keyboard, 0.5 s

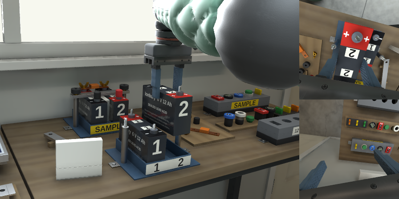R 523 56 1304, 0 100 0, -63 0 -78, 110. L 56 226 828, 2 100 -4, -86 0 -52, 50. Base. Camera 400, 2 29 96, 100 -6 0

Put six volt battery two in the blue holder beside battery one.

L> f35 e1 x10
